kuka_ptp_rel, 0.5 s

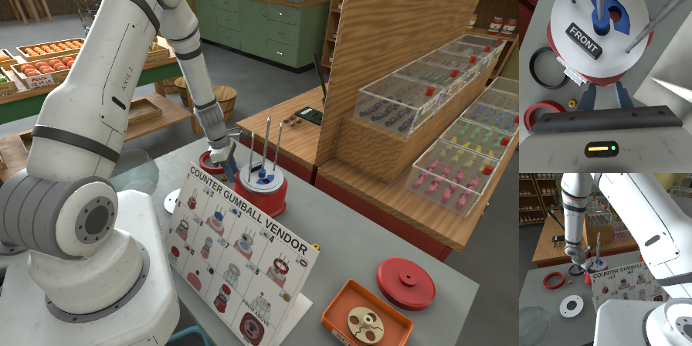R joints -49 45 114 -43 24 122, 423 325 136, 24 -16 -96, -54 -84 0, 35. Torso joints 599. Base. Camera 191 -361 722, 34 70 -63, 91 -42 2

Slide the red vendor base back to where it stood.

PTP_REL {A1 2.65, A2 -0.07, A3 0.07, A4 -0.99, A5 -0.67, A6 -1.62}
GRIP(34.4)
